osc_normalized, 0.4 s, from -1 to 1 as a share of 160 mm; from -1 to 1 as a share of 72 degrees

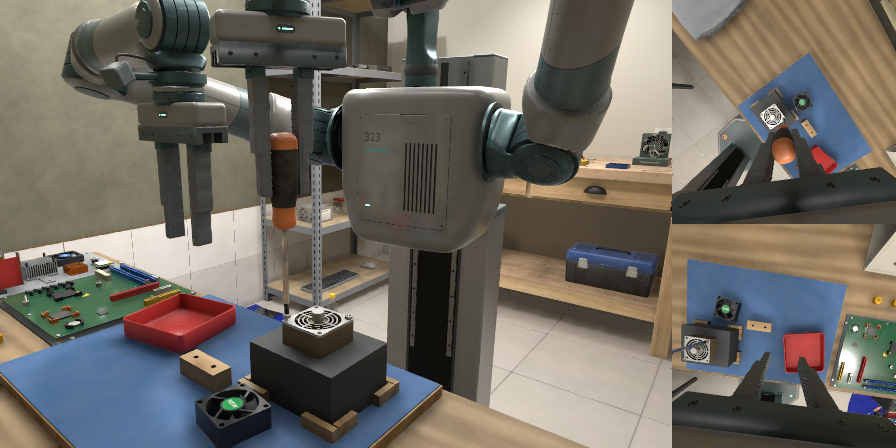R 530 -110 184, 0 0 -100, -10 -99 0, 50. L 545 68 265, 0 0 -100, 83 -55 -1, 29. Base. Camera 941 402 340, -81 -54 -23, -56 83 0

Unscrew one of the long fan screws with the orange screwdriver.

[0.000, 0.000, 0.000, 0.000, 0.000, 0.000, 0.21, -0.004, 0.000, 0.047, 0.003, 0.003, -0.097, 1.00, 0.000, 0.000, 0.000]
